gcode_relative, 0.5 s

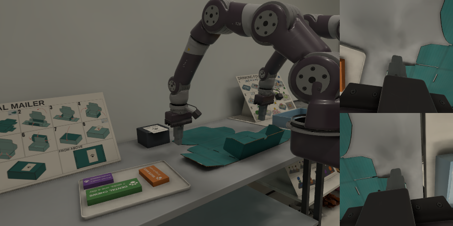R 557 -250 866, 14 0 -99, 4 -100 0, 0. L 536 266 865, 13 0 -99, 5 -100 0, 0. Base. Camera -199 715 1153, 85 -49 -20, -51 -86 -7

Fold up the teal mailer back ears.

T1 G91 G1 X10.8 Y34.3 Z-4.8 A0.1 B-3.2 C-0.1 S0.0
T2 G91 G1 X13.1 Y-32.9 Z-5.0 A0.2 B-2.8 C0.0 S0.0
